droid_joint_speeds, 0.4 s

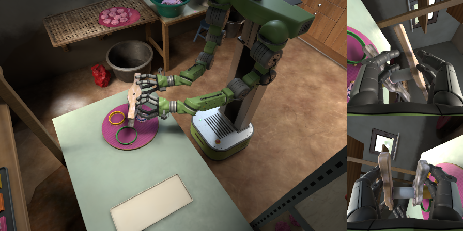R joints -32 -13 58 69 91 66 26, 655 -69 192, 94 -33 -2, -11 -25 -96, 93, tips 19 -56 150, 18 53 150, -18 53 150, -18 -60 149. L joints 0 -18 84 38 76 -37 111, 721 74 200, 87 -49 -1, -13 -25 96, 36, tips 19 32 146, 18 -20 144, -18 -20 144, -18 35 147. Torso joints 578. Base. Camera 921 764 1071, -30 -52 -80, -87 49 0

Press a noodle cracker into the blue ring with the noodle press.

[0.01, 0.00, -0.01, 0.00, 0.00, -0.02, 0.01, 0.38, 0.000, 0.000, 0.000, 0.000, 0.004, 0.001, 0.000, 0.000, 0.000, 0.000, -0.003, 0.000, 0.00, 0.02, 0.00, 0.00, 0.02, 0.00, 0.01, 1.00, 0.000, -0.036, -0.007, 0.000, 0.033, -0.008, 0.000, 0.032, -0.008, 0.000, -0.036, -0.010, 0.000, 0.000, 0.000, 0.000]
